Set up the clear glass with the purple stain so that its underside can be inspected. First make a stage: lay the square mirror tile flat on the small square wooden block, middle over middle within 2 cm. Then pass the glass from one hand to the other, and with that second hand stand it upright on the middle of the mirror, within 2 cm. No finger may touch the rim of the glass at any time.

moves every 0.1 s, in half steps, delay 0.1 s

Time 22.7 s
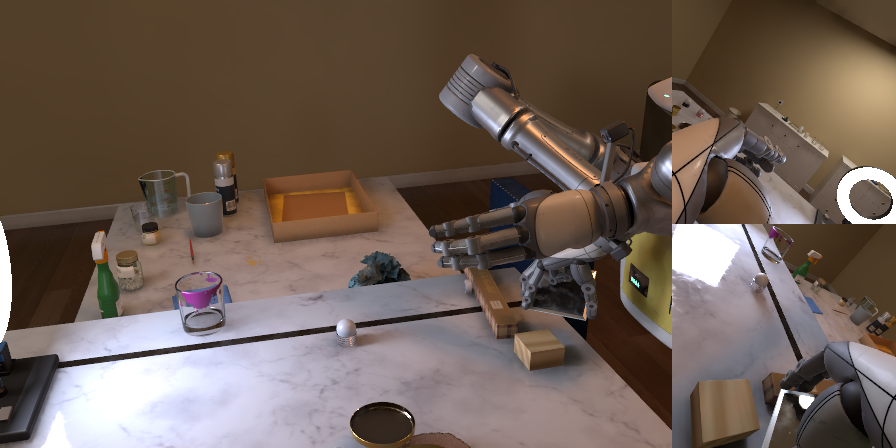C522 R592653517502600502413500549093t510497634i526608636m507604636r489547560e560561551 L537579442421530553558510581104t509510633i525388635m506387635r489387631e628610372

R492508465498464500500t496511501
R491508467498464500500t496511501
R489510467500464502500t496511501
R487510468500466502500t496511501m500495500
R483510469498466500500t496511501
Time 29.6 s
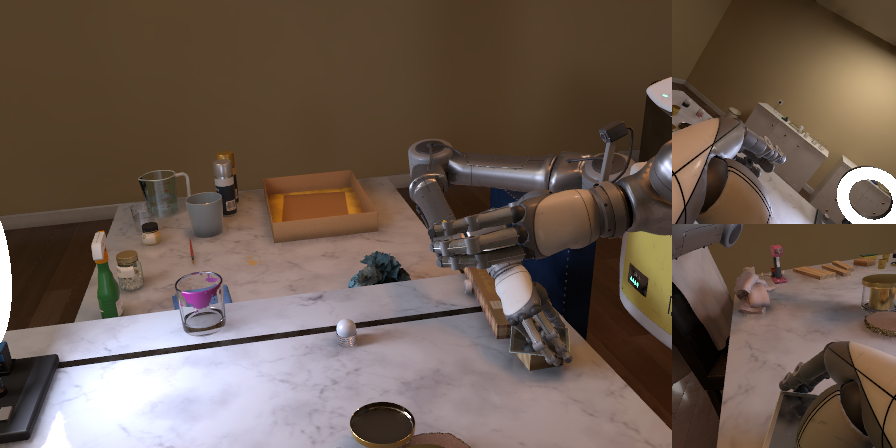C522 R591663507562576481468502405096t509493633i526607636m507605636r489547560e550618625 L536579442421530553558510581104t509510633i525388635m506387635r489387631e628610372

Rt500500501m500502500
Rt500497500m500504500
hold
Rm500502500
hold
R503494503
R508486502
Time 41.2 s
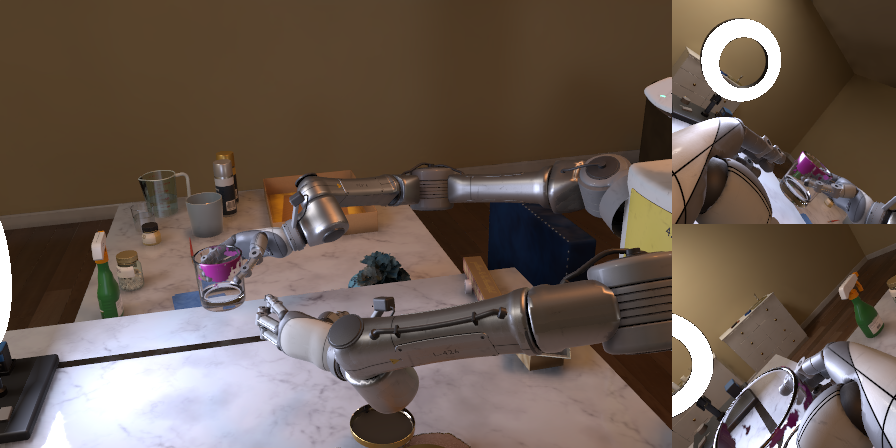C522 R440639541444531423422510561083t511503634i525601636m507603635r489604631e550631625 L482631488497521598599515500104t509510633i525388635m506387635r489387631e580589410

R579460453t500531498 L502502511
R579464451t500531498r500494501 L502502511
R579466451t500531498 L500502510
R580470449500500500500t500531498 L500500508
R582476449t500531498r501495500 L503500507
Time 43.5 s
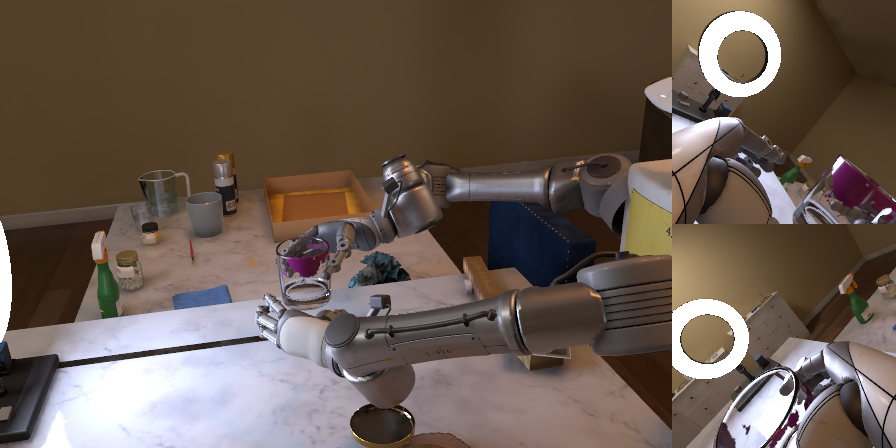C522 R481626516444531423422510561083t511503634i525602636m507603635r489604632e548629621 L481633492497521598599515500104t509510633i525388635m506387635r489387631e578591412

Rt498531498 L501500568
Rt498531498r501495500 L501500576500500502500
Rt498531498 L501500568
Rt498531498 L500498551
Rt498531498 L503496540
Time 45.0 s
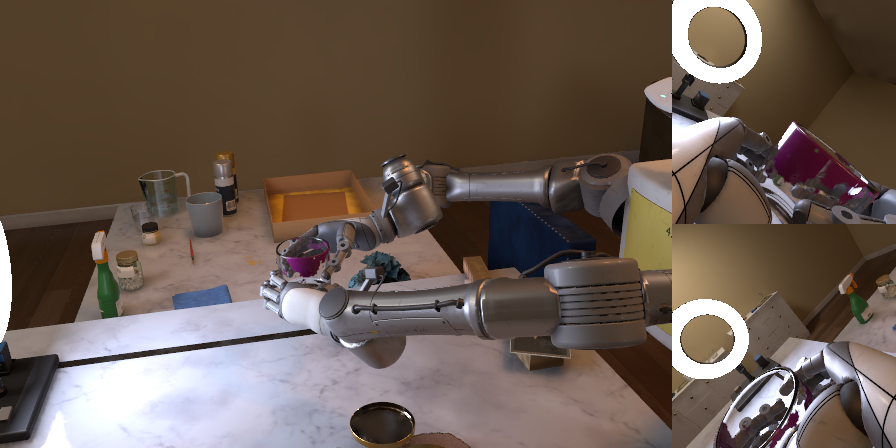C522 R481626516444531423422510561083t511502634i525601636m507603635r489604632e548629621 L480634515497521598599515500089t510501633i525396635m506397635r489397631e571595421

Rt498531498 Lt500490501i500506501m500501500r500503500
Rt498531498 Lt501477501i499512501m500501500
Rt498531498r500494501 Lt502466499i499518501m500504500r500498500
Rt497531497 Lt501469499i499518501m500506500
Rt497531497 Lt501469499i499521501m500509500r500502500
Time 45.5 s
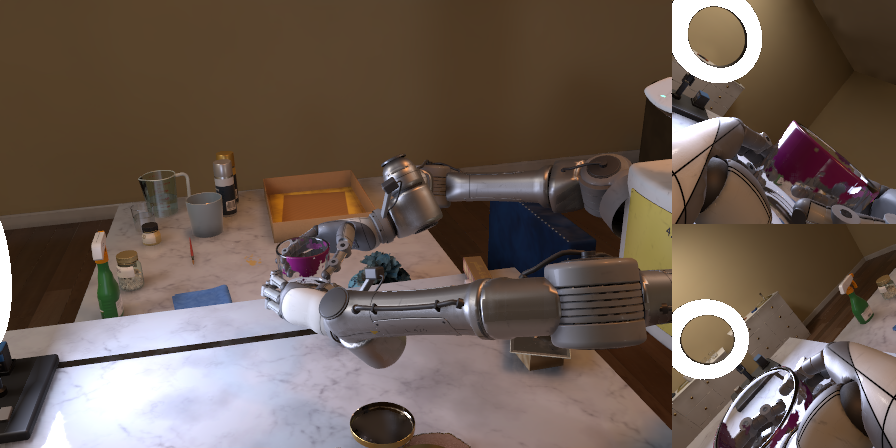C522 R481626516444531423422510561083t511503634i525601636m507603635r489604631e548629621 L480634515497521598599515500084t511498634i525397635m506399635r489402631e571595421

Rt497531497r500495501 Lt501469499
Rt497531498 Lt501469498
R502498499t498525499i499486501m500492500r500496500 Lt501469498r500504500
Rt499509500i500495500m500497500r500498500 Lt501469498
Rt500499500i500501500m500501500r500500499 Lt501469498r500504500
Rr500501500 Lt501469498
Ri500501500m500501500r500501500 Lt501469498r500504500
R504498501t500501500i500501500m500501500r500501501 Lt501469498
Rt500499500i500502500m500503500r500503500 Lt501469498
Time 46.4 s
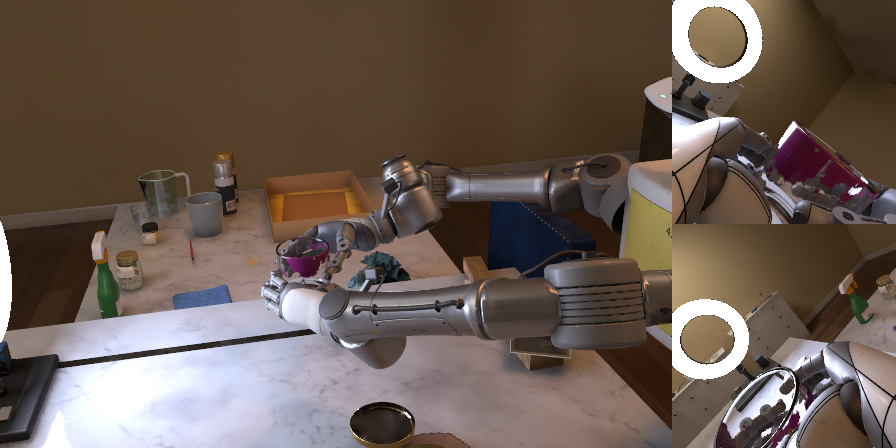C522 R481626516444531423422510561088t510500633i525603635m507604635r489605631e548629620 L480634515497521598599515500084t511498634i525397635m507400635r489403631e571595421

Rt499493500i500506500m500506500r500506500 Lt501469498
Rt498489499i500507500m500507500r500507500 Lt501469498
Rr500505500 Lt501468498
Rt499496500i499502500 Lt501468498
Ri499501500 Lt500468498
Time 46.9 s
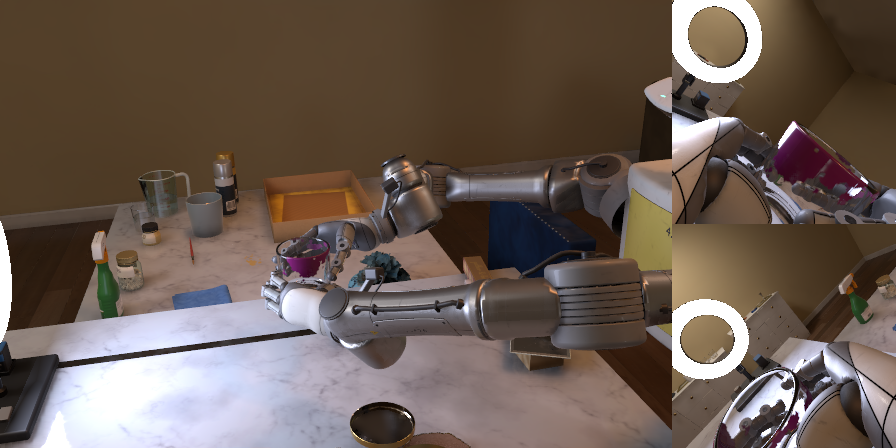C522 R481626516444531423422510561104t509490633i526612635m507612635r489613632e548629621 L480634515497521598599515500084t511499634i525397635m506400636r489403631e571595421

R504498501 Lt500468498
R515498514 Lt500468498
R528498531 Lt500468498
R539496546 Lt500468498
R543496553 Lt500468498
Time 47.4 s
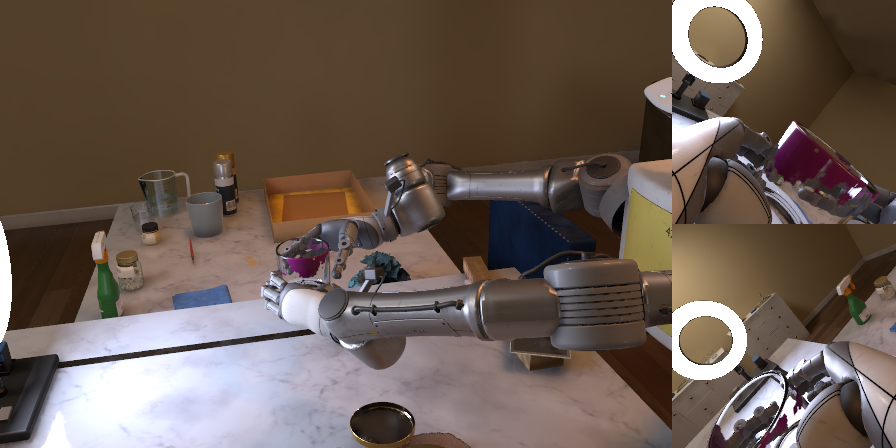C522 R483626519444531423422510561104t509489633i525612635m507612635r489613632e550628624 L480634515497521598599515500084t511499634i525397635m506400636r489403631e571595421

R554490558 Lt500468498
R565484563 Lt500468498
R577470559 Lt500468498
R587460551 Lt500468498
R591450540 Lt500468498
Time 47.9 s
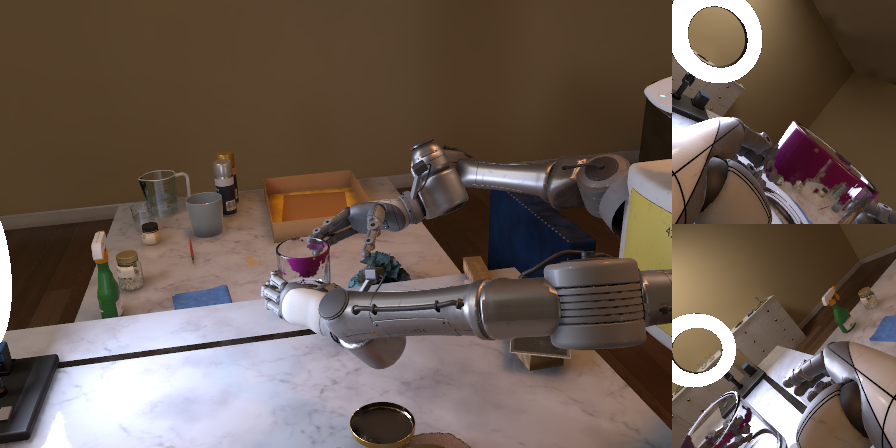C522 R497623535444530423422510562104t509489633i525612635m507612635r489613632e560624640 L480634515497521598599515500084t511499634i525397635m506400636r489403631e571595421

R589444533 Lt500468498
R574452526 Lt500468498r501504500
R557464520 Lt500468498
R532480512 Lt500468498
R514490503 Lt500468498
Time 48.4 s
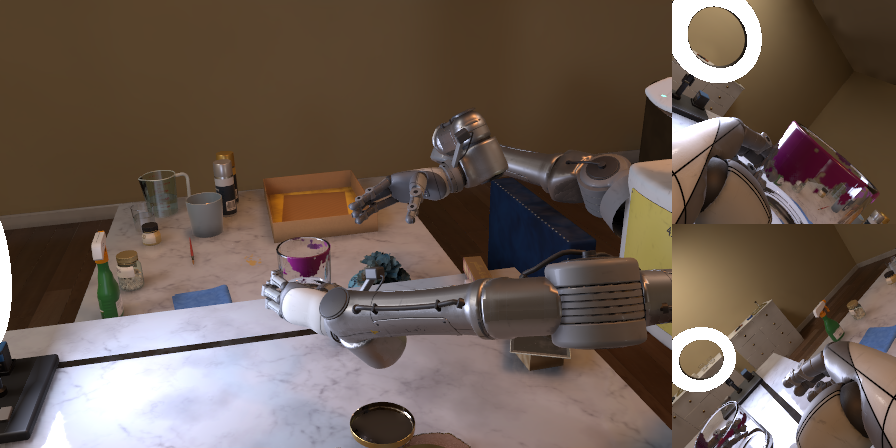C522 R517612544443530423422510562104t509489633i525612635m507612635r489613632e568613649 L480634515497521598599516500084t511499634i525397635m507400636r489403631e571595421

Lt500468498
Lt500468498
Lt499468498
Lt499468498
Lt499468498
R505496497 Lt499468498
Lt499468498
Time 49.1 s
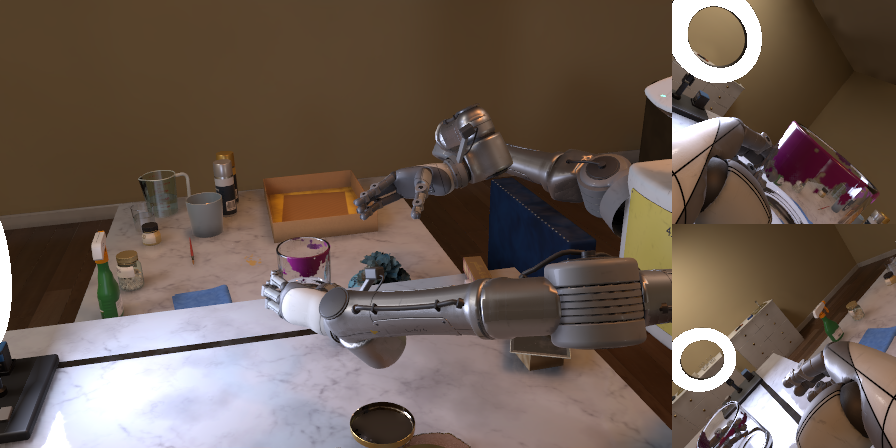C522 R518611545444531423422510561104t509489633i525612635m507612635r489613632e569612650 L480634515497521598599515500084t511499634i525397635m507400636r489403631e571595421

Lt499468498
Lt499468498
Lt499468498
L515496497500502500500t499468498
L538496497500506500500t499468498
L565496495502510500500t499468498
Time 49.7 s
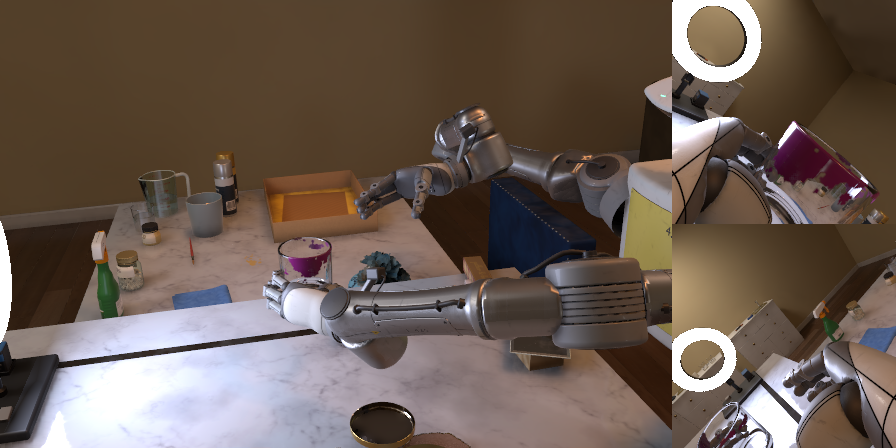C522 R519611545444531423422510561104t509489633i525612635m507612635r489613632e569612650 L482634515498521598599515499084t511499634i525397635m507400636r489403631e571595421

L584496491502514500500t499468498e525486463
L597498490502516500500t499468498
L600500493500516500500t499468498
L598504492500514500500t499468498
L598504492500514500500t499468498
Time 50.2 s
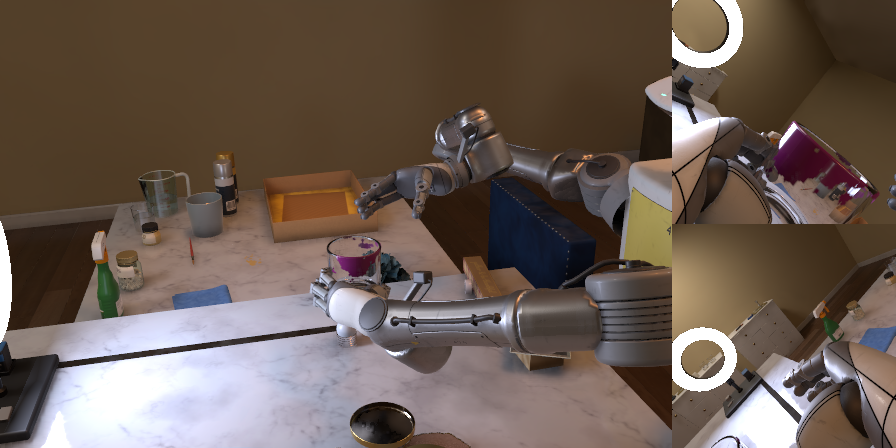C522 R519611545444531423422510561104t509489633i525612635m507612635r489613632e569612650 L504634514508521598598516488084t511499634i525397635m507400636r489403631e579593410

L600506493500516500500t499468498
L600506493502516500500t499468498
L598508492502516500500t499468498
L598510492500516500500t499468498
L598510492500516500500t499468498e528494476
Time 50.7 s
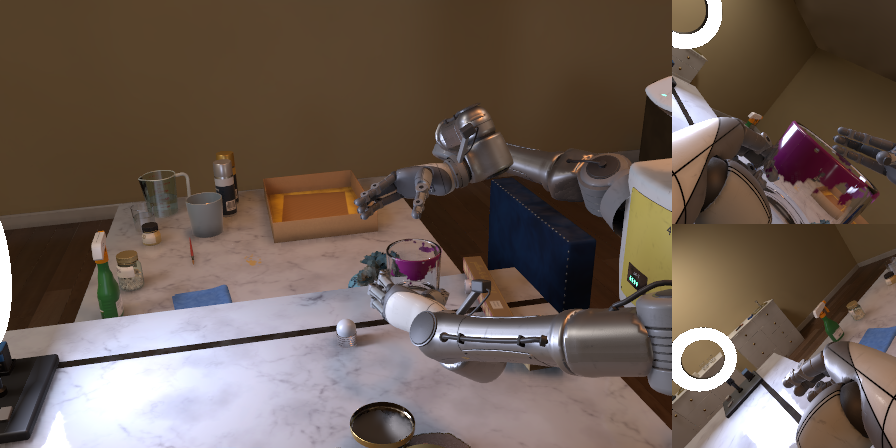C522 R519611544444531423422510561104t509489633i525612635m507612635r489613632e569612650 L530636512520520596596516477084t511499634i525397635m507400636r489403631e588594398

L600512495500514500500t499468498e528496476
L600514495502514499500t499468498
L598516494502516499500t499468498
L598518492500518500500t499468498r500504500
L596520494500518500500t499468498
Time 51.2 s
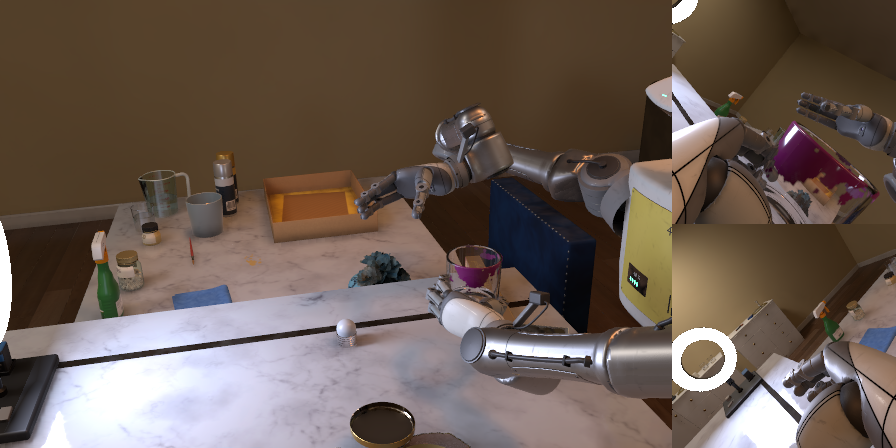C522 R519611544444531423422510561104t509489633i525612635m507612635r489613632e569612650 L555640511531519593593516466084t511499634i525397635m507400636r489403631e597595391

L596524494500518500500t499468498
L594528495500520500500t499468498e508504494
L585530495500522500500t499468498e497504503
L568532498502522500500t499468498e488506506
L546526498500518500500t498468498e486504509
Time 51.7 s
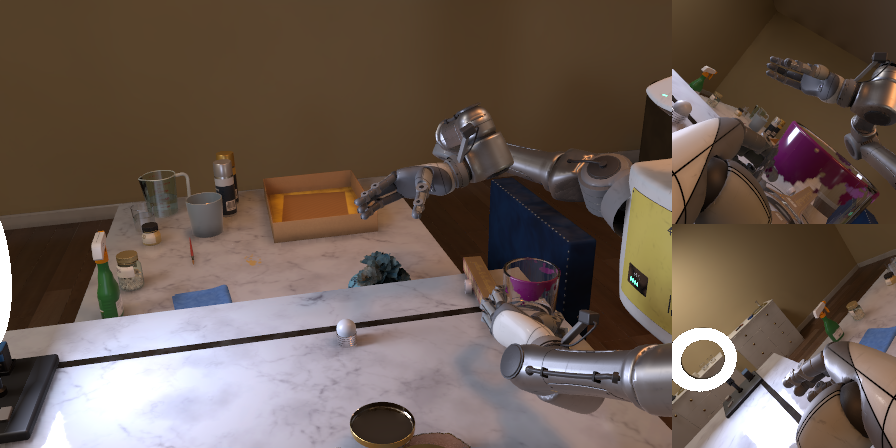C522 R519611544444531423422510561104t509489633i525612635m507612635r489613632e569612650 L578647509546519587586516452084t511499634i525397635m507400636r489403631e601597387

L523514499t498468498e487500511
Lt498468498
L504500501500502500500t498468498
Lt498468498
Lt498468498m501507499
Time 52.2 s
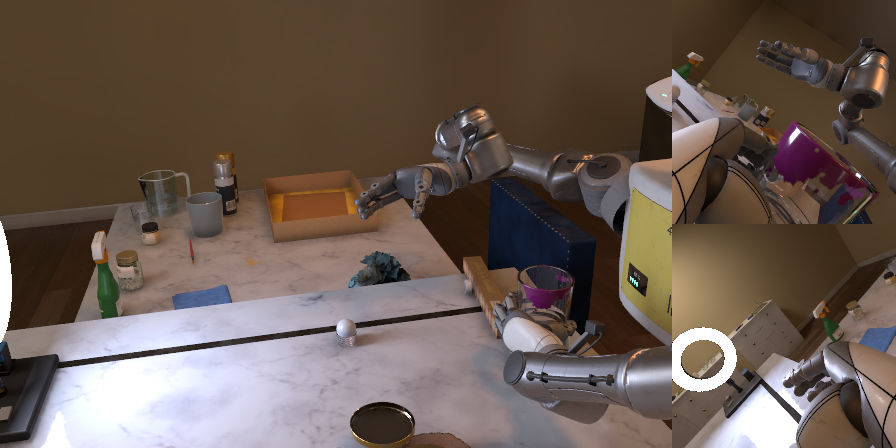C522 R519611544444531423422510561104t509489633i525612635m507612635r489613632e569612650 L583650509551518584583516446084t511499634i525397635m507400636r489403631e599598388

Lt498468498
Lt498468498
Lt498468498
Lt498468498
Lt498468498
L502496500t498468498
Lt498468498
L502498500t498468498
L502506500t498468498
L502516500498500500500t498468498
L502518500t498468498m500508500
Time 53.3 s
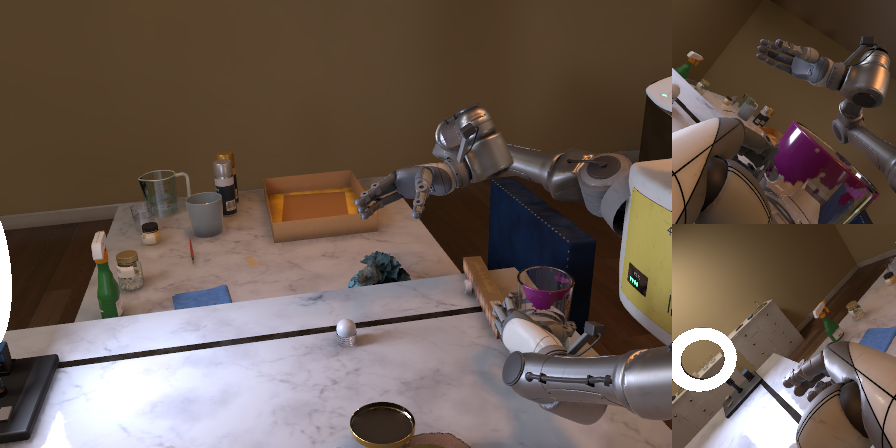C522 R519611544444531423422510561104t509489633i525612635m507612635r489613632e569612650 L582651509551519584583516446084t511499634i525397635m507400635r489403631e599598388

L502516500t498468498
L502512500t498468498
L502510499t498468498
L502506499t498468498
Lt498468498
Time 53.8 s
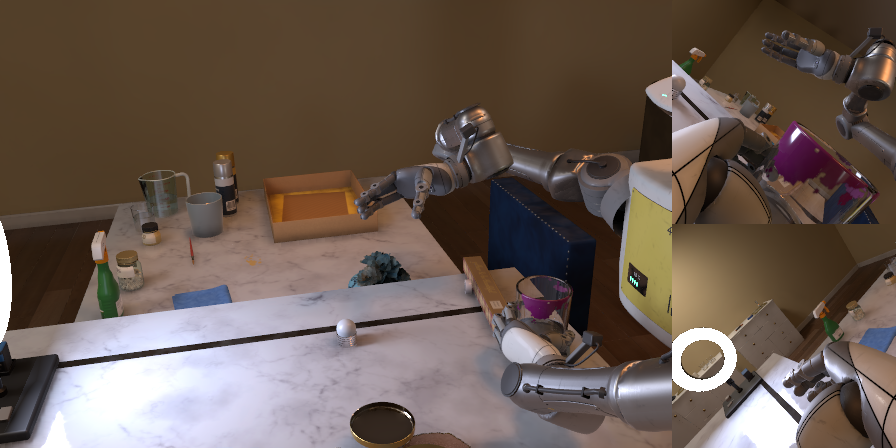C522 R519611544444531423422510561104t509489633i525612635m507612635r489613632e569612650 L582655509551519584583515446084t511499634i525397635m507400635r489403631e597601389

Lt498468498
Lt498469498
Lt498475499i499516501m500506500r500503500
Lt499490501i499506501m500502500r500501500
Lt500501500i500499500m500499500r500499500
hold
Li500499500m500499500r500499500
Lt500499500i500499500m500499500r500499500
Lt500502500i500498500m500497500r500497500
Lt499506500i500494500m500494500r500492500
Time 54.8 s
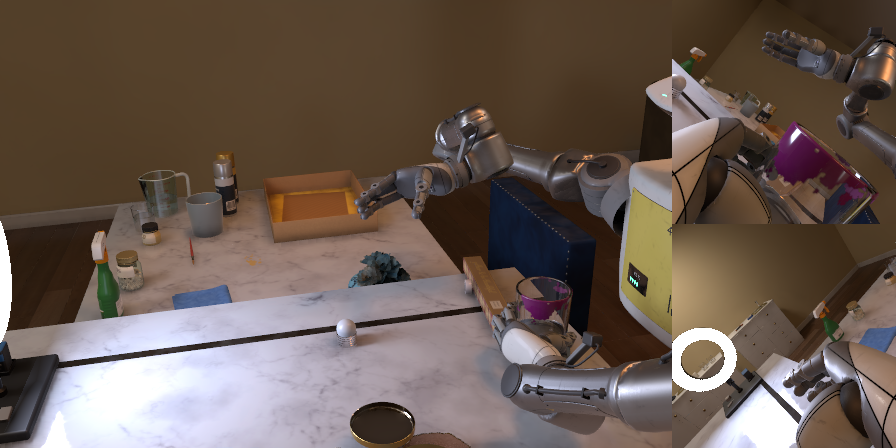C522 R519611544444531423422510561104t509489633i525612635m507612635r489613632e569612650 L582655509551519584583515446089t510501633i525395635m507398635r489402631e597601389

Lt498510499i500495500m500491500r500489500
Lt499507499i500495499m500492500r500490500
Li500498500r500492500
hold
hold
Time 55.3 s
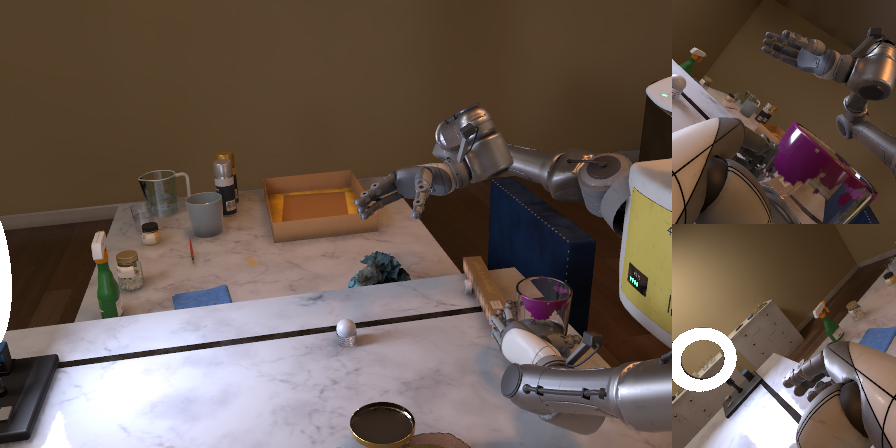C522 R519611544444531423422510561104t509489633i525612635m507612635r489613632e569612650 L582655509551519584583515446104t509511633i525387635m507388635r489388631e597601389

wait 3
L502498499
L493496486
L483496469
L475496457
L475494451
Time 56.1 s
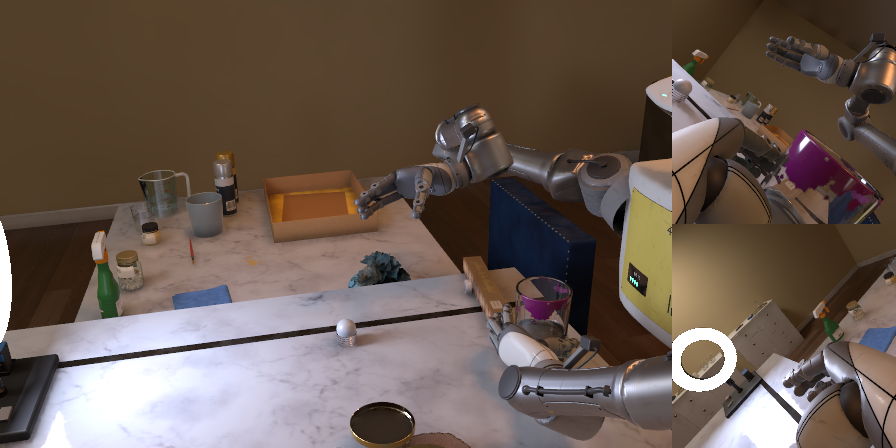C522 R519611544444531423422510561104t509489633i525612635m507612635r489613632e569612650 L580655505551519584583515446104t509511632i525388635m507388635r489387631e599599388

L470490444
L468486435
L471472423
L477456414e549452485
L484442412e557450485
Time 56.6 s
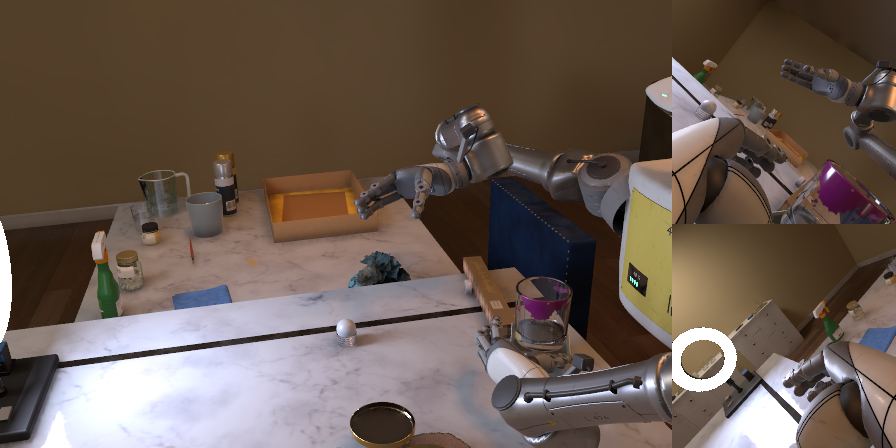C522 R519611544444531423422510561104t509489633i525612635m507612635r489613632e569612650 L572650488551519584583515446104t509511632i525388635m507388635r489387631e606592385

L489438415e559456485
L490446428
L492460447
L496478472
L500492492
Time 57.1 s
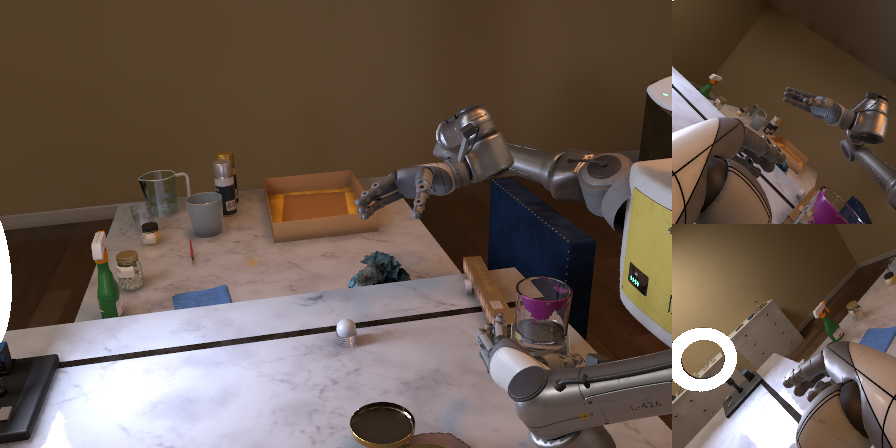C522 R519611544444531423422510561104t509489633i525612635m507612635r489613632e569612650 L568638469551519584583515446104t509511632i525388635m507388635r489387631e621582381

L502498500
hold
hold
hold
hold
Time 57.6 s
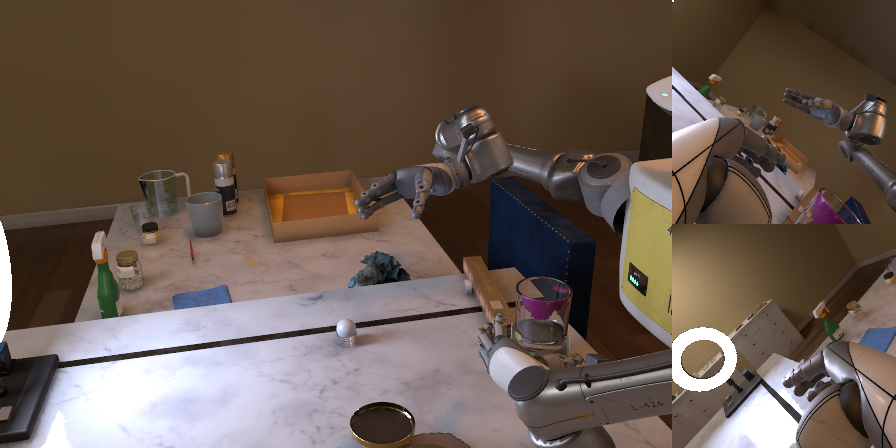C522 R519611544444531423422510561104t509489633i525612635m507612635r489613632e569612650 L568638469551519584583515446104t509511632i525388635m507388635r489387631e621582381

hold
hold
hold
hold
hold
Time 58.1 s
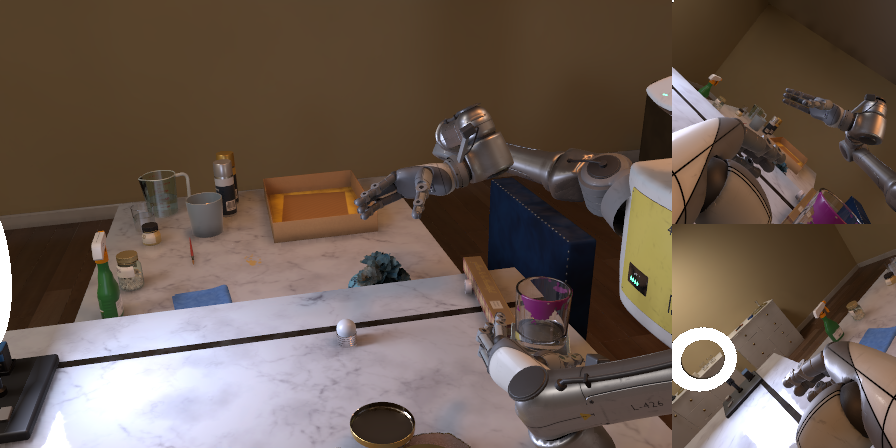C522 R519611544444531423422510561104t509489633i525612635m507612635r489613632e569612650 L568638469551519584583515446104t509511632i525388635m507388635r489387631e621582381

done
